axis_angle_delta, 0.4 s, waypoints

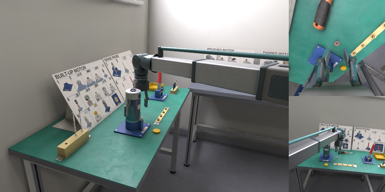R 812 -426 82, 0 0 -100, -78 -62 0, 42. Base. Camera 452 498 500, 33 -88 -35, -93 -35 2

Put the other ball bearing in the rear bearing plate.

position: 0.0 0.1 -6.4; rotation: -0.45 -0.89 0.03 0.1
base: 0.0 0.0 0.0
